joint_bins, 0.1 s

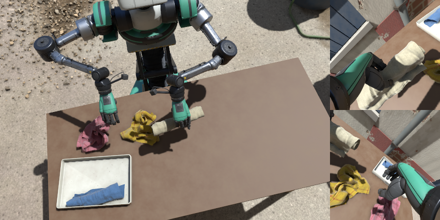R joints 101 74 -88 129 55 -68 61, 503 -229 995, 14 0 -99, 99 1 14, 40, tips 15 19 124, 21 74 125, 4 74 125, -13 74 122, -28 77 109. L joints 78 29 -64 100 39 -88 59, 585 55 975, 7 0 -100, -100 0 -7, 26, tips 18 -15 125, 20 -58 126, 3 -54 127, -12 -52 122, -28 -88 109. Torso joints 229. Base. Camera 1059 -5 2154, -42 1 -91, 17 98 -7

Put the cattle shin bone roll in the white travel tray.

128 128 128 128 128 128 128 106 128 128 128 128 128 128 128 128 128 128 128 128 128 128 128 128 128 128 129 128 128 128 29 128 128 128 128 128 128 128 128 128 128 128 128 128 128 128 128 128 126 128
